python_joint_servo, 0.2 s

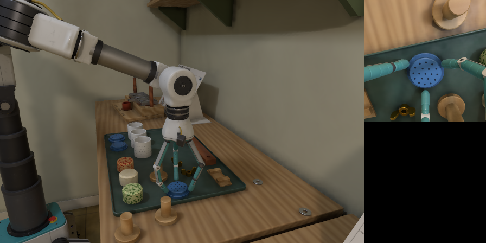R joints 66 92 -88 77 96 -68 -134, 328 -786 28, 0 0 -100, -46 89 0, 64, tips 0 -38 200, 33 19 200, -33 19 200. Torso joints 431. Base. Camera -50 -1271 426, 60 74 -32, 78 -63 1
arm.servo_j([1.149, 1.609, -1.541, 1.337, 1.676, -1.183, -2.345])
arm.gripper.move(0.064)
arm.move_thumb(0.000, -0.038, 0.200)
arm.move_index(0.033, 0.019, 0.200)
arm.move_middle(-0.033, 0.019, 0.200)
torso.move(0.431)
base.move(0.000, 0.000, 0.000)

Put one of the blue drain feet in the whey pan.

arm.servo_j([1.143, 1.604, -1.546, 1.332, 1.678, -1.171, -2.346])
arm.gripper.move(0.057)
arm.move_thumb(0.000, -0.034, 0.200)
arm.move_index(0.029, 0.017, 0.200)
arm.move_middle(-0.029, 0.017, 0.200)
